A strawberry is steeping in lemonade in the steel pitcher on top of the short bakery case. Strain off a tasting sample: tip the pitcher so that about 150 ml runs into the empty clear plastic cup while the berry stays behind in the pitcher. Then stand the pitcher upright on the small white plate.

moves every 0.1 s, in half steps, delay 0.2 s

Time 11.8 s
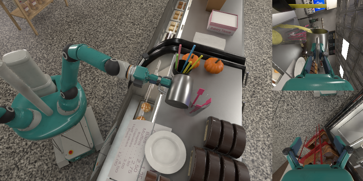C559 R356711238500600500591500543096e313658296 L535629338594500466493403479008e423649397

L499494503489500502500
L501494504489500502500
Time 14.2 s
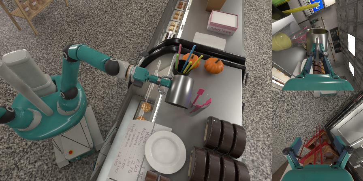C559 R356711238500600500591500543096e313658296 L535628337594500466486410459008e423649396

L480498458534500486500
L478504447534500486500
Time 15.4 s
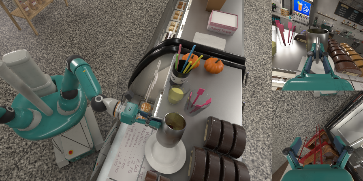C559 R355711239500600500591500543096e313658296 L523641299594500467468475409008e430651380

L493524454525500490500
L495512472515500494500
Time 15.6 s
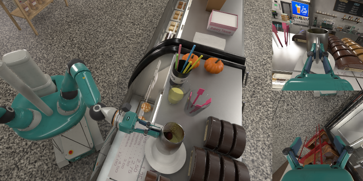C559 R356711238500600500591500543096e313658296 L522645292594500466466489407008e432652375

L498504489508500497500
hold
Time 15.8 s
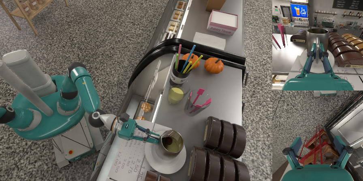C559 R356711238500600500591500543096e313658296 L522647287594500466466498406008e433653371

hold
hold
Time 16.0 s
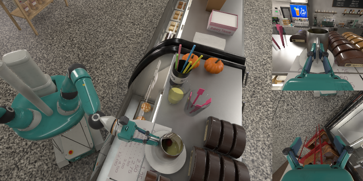C559 R356711238500600500591500543096e313658296 L522648286594500466466500406008e433654369

L498496501
hold
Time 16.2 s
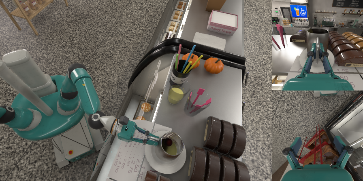C559 R356711238500600500591500543096e313658296 L521648286594500466466500406008e433654369

L498504501499500498500
L498514501
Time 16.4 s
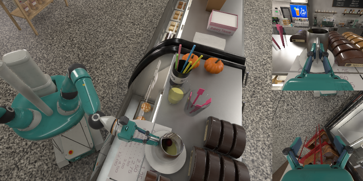C559 R356711238500600500591500543096e313658296 L521648286594500466466500406008e433654369

L498520501
L499516503
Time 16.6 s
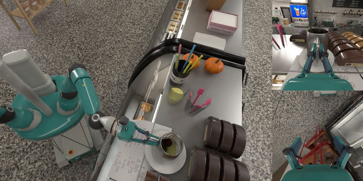C559 R355711238500600500591500543096e313658296 L521649286594500466466500406008e433654369

L499512503
L499508503
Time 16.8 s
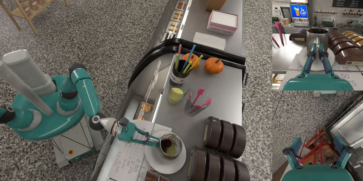C559 R356711238500600500591500543096e313658296 L521651286594500466466500406008e433654370

hold
hold
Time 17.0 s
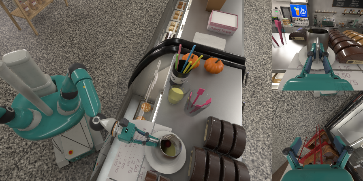C559 R356711238500600500591500543096e313658296 L521653286594500466466500406008e433654370

L498496501
hold
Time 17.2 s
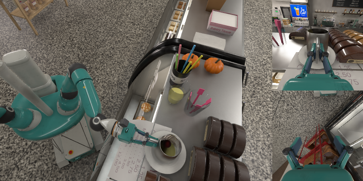C559 R356711238500600500591500543096e313658296 L521654286594500466466500406008e434654370

L498496501499500498528
hold
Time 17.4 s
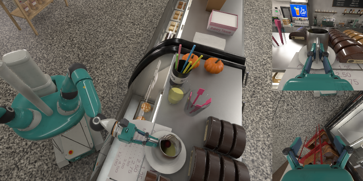C559 R356711238500600500591500543096e313658296 L521654286594500466466500406008e434654370

hold
hold
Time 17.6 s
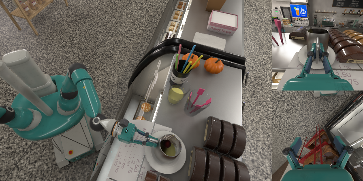C559 R356711238500600500591500543096e313658296 L521654286594500466466499406008e434654370

hold
hold
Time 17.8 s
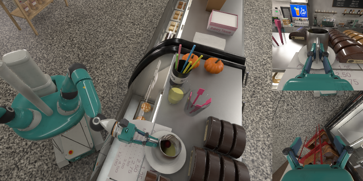C559 R356711238500600500591500543096e313658296 L521654286594500466466499406008e434654370

hold
hold
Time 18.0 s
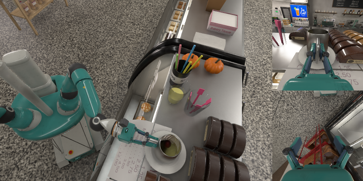C559 R355711238500600500591500543096e313658296 L521654286594499466466499406011e434654370

hold
hold
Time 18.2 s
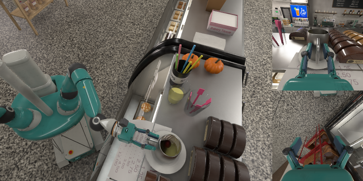C559 R355711238500600500591500543096e313658296 L521653286594499466466499406036e434654370

L497498502
L486496505
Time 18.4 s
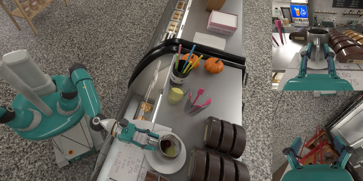C559 R355711238500600500591500543096e313658296 L521654286594499466466499406036e434654370

L472494509
L449490521
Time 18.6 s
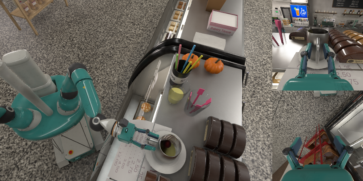C559 R355711238500600500591500543096e313658296 L521654286594499466466499406036e434654370

L430488529
L419488531
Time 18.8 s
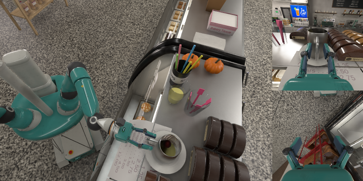C559 R356711238500600500591500543096e313658296 L517653287594499466466500406036e432653371

L422490527
L442492521
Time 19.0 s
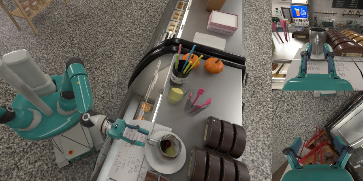C559 R355711239500600500591500543096e313658296 L509652291594499466466499406036e429651376

L463494513
L483496507
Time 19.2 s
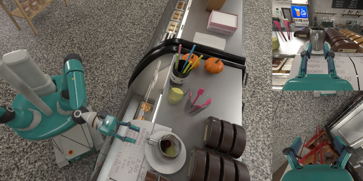C559 R355711239500600500591500543096e313658296 L501652293594499466466499406036e427649381

hold
L499496503
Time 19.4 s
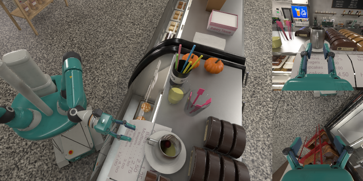C559 R355711239500600500591500543096e313658296 L498651294594499466466499406036e425649383

hold
hold
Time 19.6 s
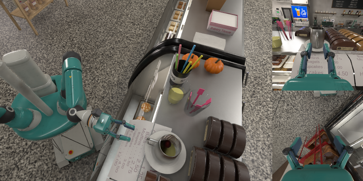C559 R355711238500600500591500543096e313658296 L498651294594499466466499406036e425649384

hold
hold
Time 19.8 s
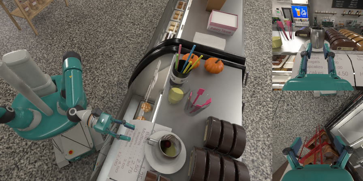C559 R355711239500600500591500543096e313658296 L498651295594499466466499406036e425649384

hold
hold
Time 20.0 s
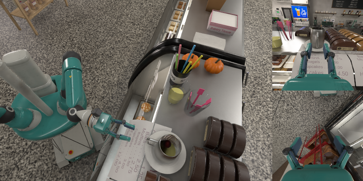C559 R355711239500600500591500543096e313658296 L498651295594499466466499406036e425649384

hold
hold
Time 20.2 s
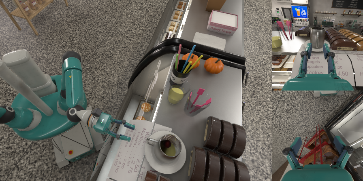C559 R355711239500600500591500543096e313658296 L498651295594499466466499406036e425649384

hold
hold
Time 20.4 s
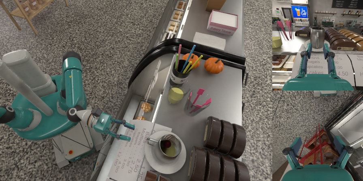C559 R355711239500600500591500543096e313658296 L498651295594499466466499406036e425649384

hold
hold
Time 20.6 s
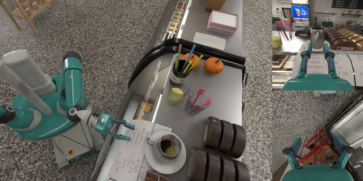C559 R355711239500600500591500543096e313658296 L498651295594499466466499406036e425649384

hold
hold
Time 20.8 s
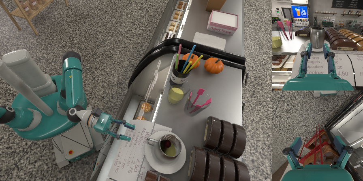C559 R355711239500600500591500543096e313658296 L498651295594499466466499406036e425649384

hold
hold
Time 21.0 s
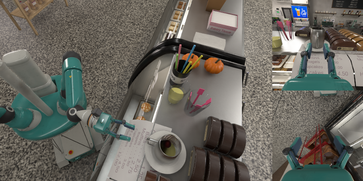C559 R355711239500600500591500543096e313658296 L498651295594499466466499406036e425649384

done
